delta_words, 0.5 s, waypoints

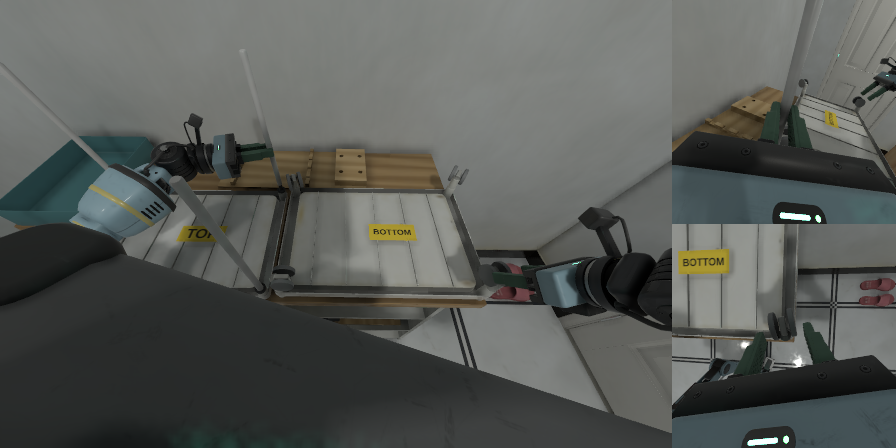R 334 395 167, -10 88 46, 98 0 22, 52. L -167 343 471, 96 3 28, 28 0 -96, 12. Base. Head 17 54. Camera 523, 0 81 58, 100 0 0

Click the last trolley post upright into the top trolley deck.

L down 32 near 1 tipaway 0 close 12 B500500500 E500500
